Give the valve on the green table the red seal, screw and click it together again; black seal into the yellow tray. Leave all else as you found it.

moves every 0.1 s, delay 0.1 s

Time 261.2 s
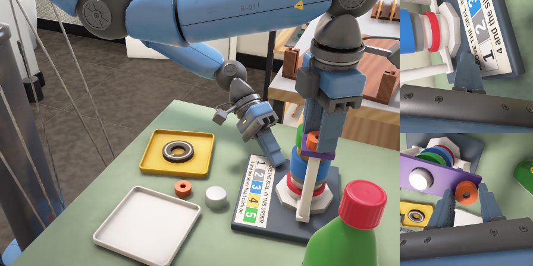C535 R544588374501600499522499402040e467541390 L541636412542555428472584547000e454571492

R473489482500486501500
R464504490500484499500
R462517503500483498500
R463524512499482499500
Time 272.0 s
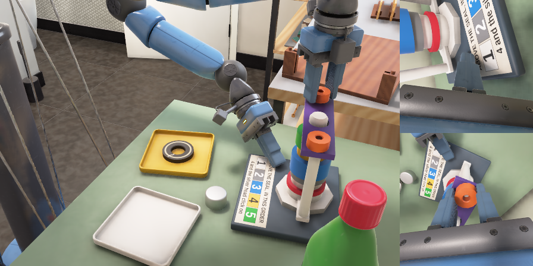C535 R554591409500600500599500511033e475532407 L541636412542555428473584547000e454571492

R502502500500554500500
R502501500500554501500
R502501500500555501500
R502501500500555500500
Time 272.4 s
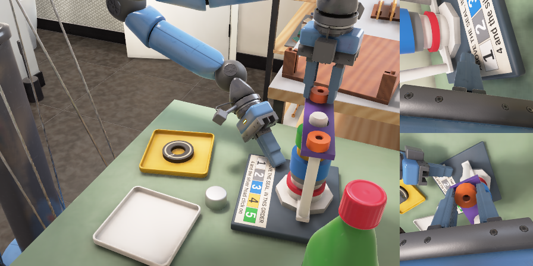C535 R554591409500600500581500442033e475533407 L541636412542555428472584547000e454571492

R502501499500552500510
R502501499500533501507
R502501500500512500500
hold
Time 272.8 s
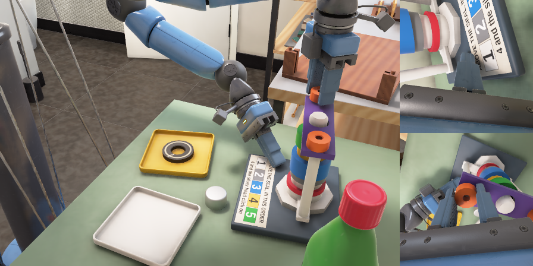C535 R554592409500600500523500403033e474533407 L541636412542555428472584547000e454571492

hold
hold
hold
hold
R502502499500477501500
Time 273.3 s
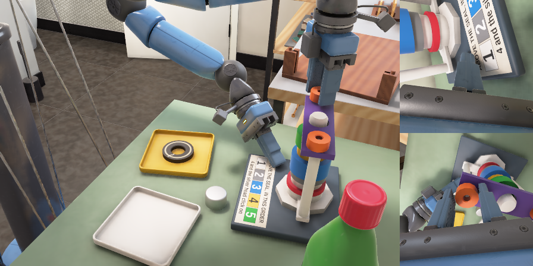C535 R554591409500600500523500403040e474533407 L541636412542555428472584547000e454571492

R502502499500453501500
R502501499501446500500
R502501499501446500500
R502501499500446500500
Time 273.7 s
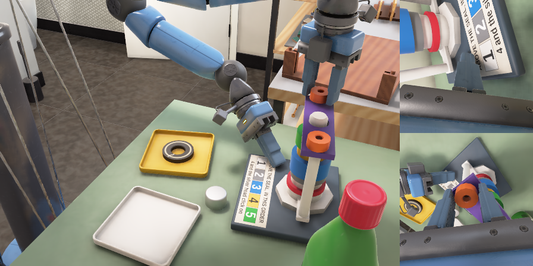C535 R554592409500600500578500437040e475532407 L541636412542555428472584547000e454571492

R502501500500446500500
R501502500500446500500
R502501499500445500500
R502501499500446500500
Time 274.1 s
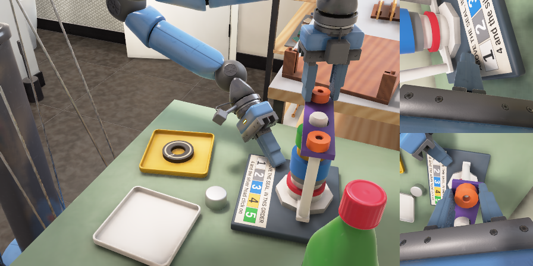C535 R554592409500600500596500527040e474533407 L541636412542555428472584547000e454571492

R502501499500446500500
R502502500500445501500
R502501500500446501500
R502501500500446500500
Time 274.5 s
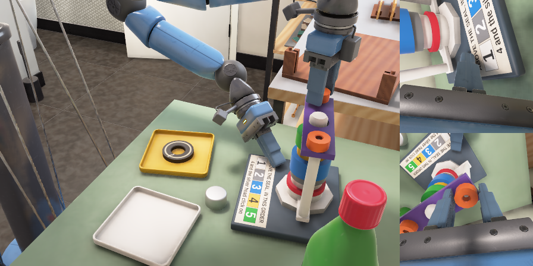C535 R554591409500600500545500589040e475532407 L541636412542555428472584547000e454571492

R501502499500445500500
R502501499500445500500
R502501499501446501500
R502501499500446501500
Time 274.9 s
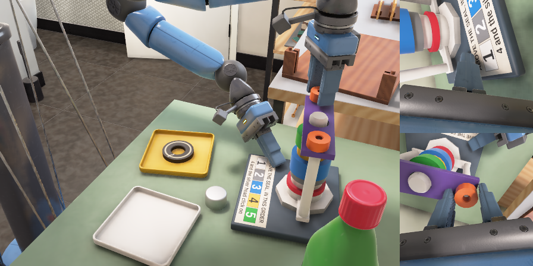C535 R554591409500600500464500593040e475532407 L541636412542555428472584547000e454571492

R502501499500446500500
R502502500500446500500
R502502500500445500500
R502501500500445500500
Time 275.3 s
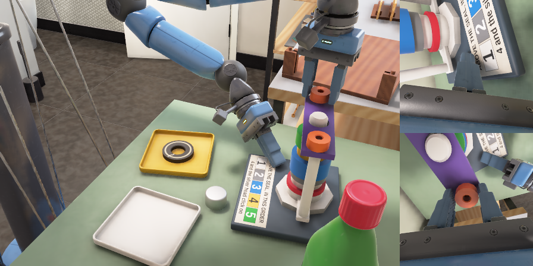C535 R554592409500600500406500535040e475532407 L541636412542555428472584547000e454571492

R502501499500450500500
R502501499500469500500
hold
hold
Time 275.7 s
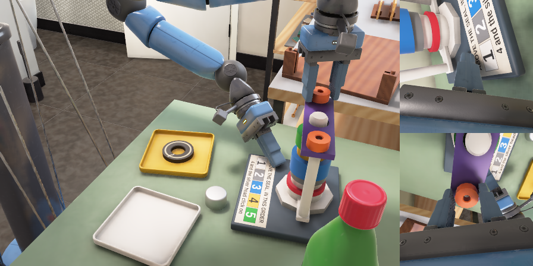C535 R554591409500600500401500488040e475533407 L541636412542555428472584547000e454571492

R502501500500500501460
hold
hold
R501502499
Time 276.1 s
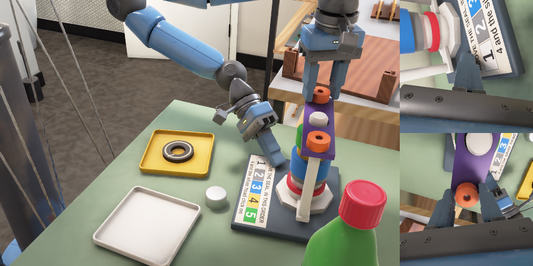C535 R554591409500600499401499487040e475532407 L541636412542555428472584547000e454571492

hold
hold
R502502499501504500500
R502502499500523500500
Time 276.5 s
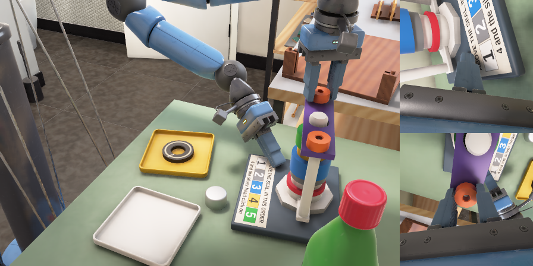C535 R554591409499600500401499490033e475532407 L541636412542555428472584547000e454571492

R502502499500544500500
R502502499500553500500
R502502499500554500500
R502502499500554500500
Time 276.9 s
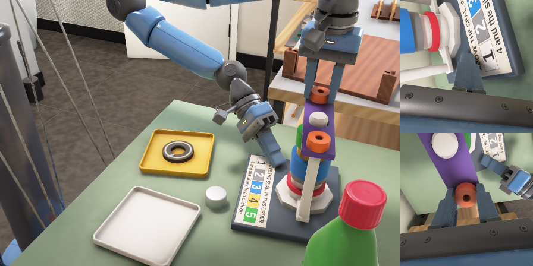C535 R554591409500600500414500551033e475532407 L541636412542555428472584547000e454571492

R502502499499554500500
R502502499499555500500
R502502499499555500500
R502502499499554500500
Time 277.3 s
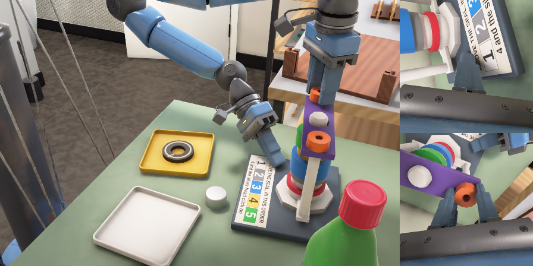C535 R554591409500600500491500600033e475532406 L541636412542555428472584547000e454571492

R502502499499554501500
R502502499500555501500
R502502500500554501500
R502502500499554501500
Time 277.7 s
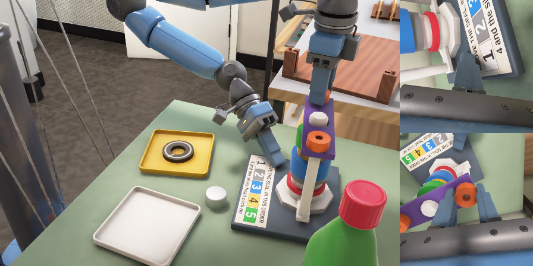C535 R554591409500600500568500573033e475533406 L541636412542555428472584547000e454571492

R502502500500554501500
R502502500500554501500
R502502500500555501500
R502502500500555501500
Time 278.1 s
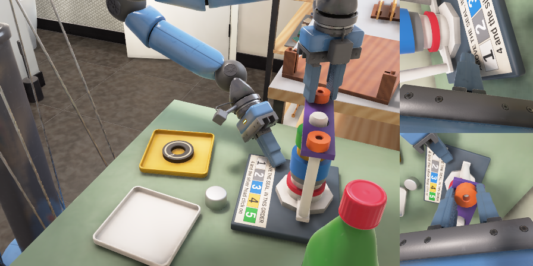C535 R554591409500600500600500509033e474533407 L541636412542555428472584547000e454571492

R502502500500554501500
R502502500500554501500
R502502500500555501500
R502502500501554501500
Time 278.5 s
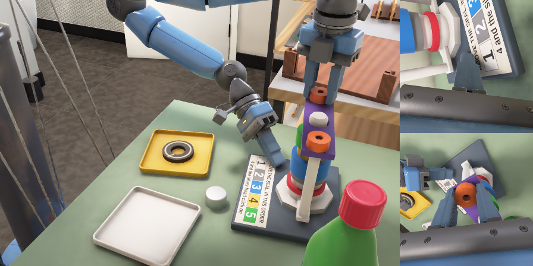C535 R554592409500600499566499425033e474533407 L541636412542555428472584547000e454571492

R502502500501550501510
R502502500501531501507
R502502500501511500500
hold
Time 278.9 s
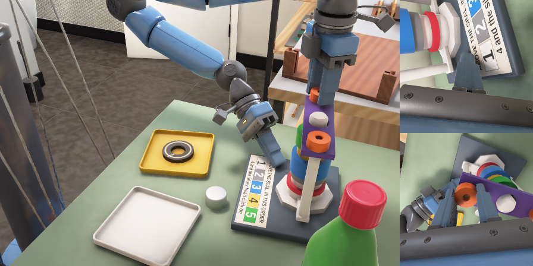C535 R554592409500600499523499403034e474533407 L541636412542555428472584547000e454571492

hold
R502501499
R502501499500500501500
hold
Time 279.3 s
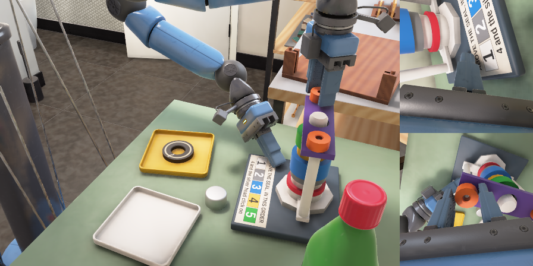C535 R554592409500600500523500403040e475532407 L541636412542555428472584547000e454571492

hold
hold
R502502499500477500500
R502502499500453500500
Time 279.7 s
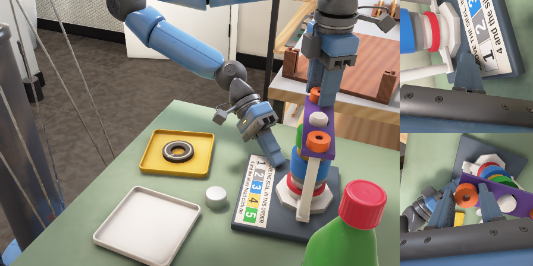C535 R554592409500600500527500404040e475532407 L541636412542555428472584547000e454571492

R502501500500446500500
R502501500500446500500
R502501499500445500500
R502501499501445501500
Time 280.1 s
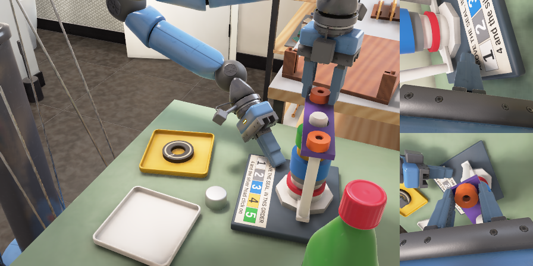C535 R554592409500600499593500465040e474533407 L541636412542555428472584547000e454571492

R502501499501446501500
R502501500500446500500
R501502500500445500500
R501502500500445500500
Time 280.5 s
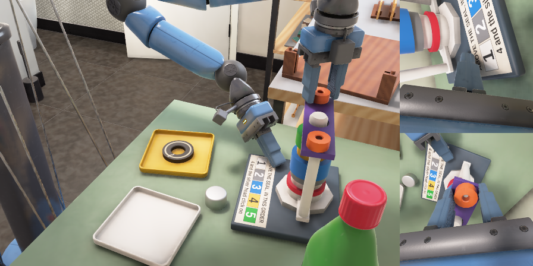C535 R554592409500600500589500546040e475532407 L541636412542555428472584547000e454571492

R502501499500446500500
R502501499500446500500
R502501499500446500500
R502501499500446501500
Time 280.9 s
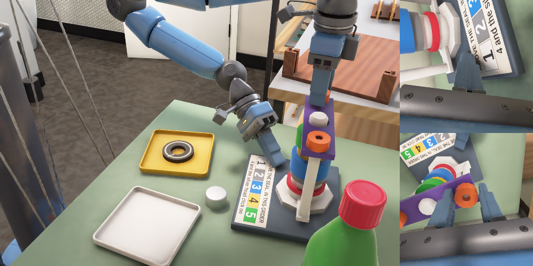C535 R554592409500600500526500597040e474533407 L541636412542555428472584547000e454571492

R502501500500445501500
R502501500501445500500
R502502500501446500500
R502502499500446500500
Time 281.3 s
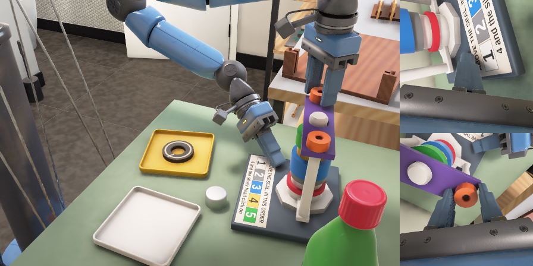C535 R554592409500600500445500584040e475532406 L541636412542555428472584547000e454571492

R502501499500445500500
R502501499500446500500
R502501499500446500500
R502501500500449500500
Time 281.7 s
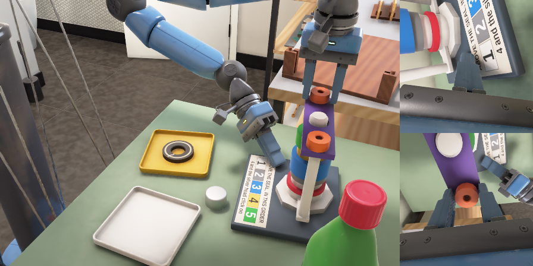C535 R554592409500600500401500515040e475532406 L541636412542555428472584547000e454571492

R502501500500469500500
R501502499500490500500
R501502499
R502501499500500500460
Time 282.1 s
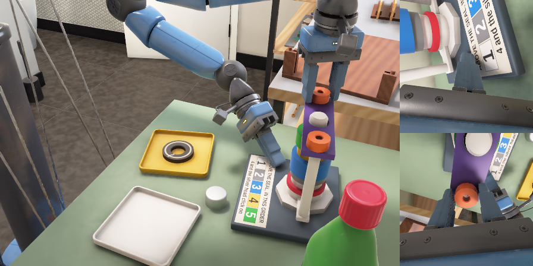C535 R554592409500600500401500487040e475533407 L541636412542555428472584547000e454571492

hold
R502501500
hold
R502501500500504501500
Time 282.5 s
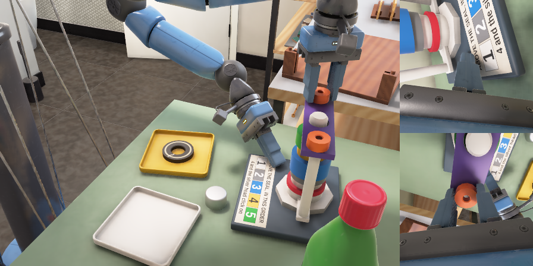C535 R554592409500600500401500487033e474533407 L541636412542555428472584547000e454571492

R502501500500523501500
R502502500500544500500
R502502500500553500500
R502502500500554501500
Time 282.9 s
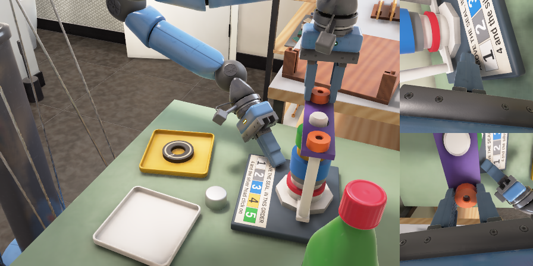C535 R554592409500600500409500542033e474533407 L541636412542555428472584547000e454571492

R502502500500554501500
R502502500500554500500
R502502500500555500500
R502502500500555501500
